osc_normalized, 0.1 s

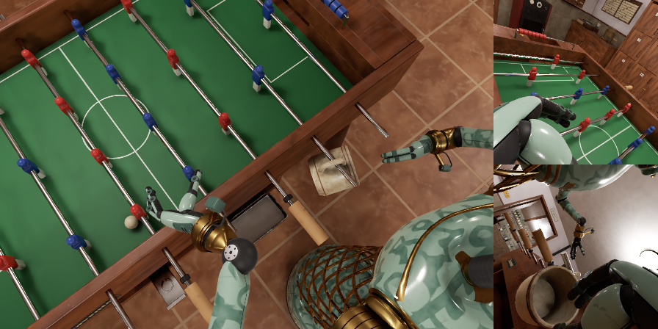R 275 -223 784, 46 72 -52, 3 57 82, 29, tips 13 18 104, 18 60 105, 4 60 105. L 471 273 1077, 82 -43 -38, -35 -90 27, 81, tips 13 10 103, 18 -89 104, 3 -89 105. Camera 242 285 1771, 24 -19 -95, -61 -79 0

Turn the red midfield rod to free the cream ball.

[0.000, 0.000, 0.000, 0.000, 0.000, 0.000, 0.27, 0.000, 0.000, 0.000, 0.000, 0.000, 0.000, 0.000, 0.000, 0.000, 0.000, 0.000, 0.000, 0.000, 0.000, 0.000, -1.00, 0.000, 0.000, 0.000, 0.000, 0.000, 0.000, 0.000, 0.000, 0.000]
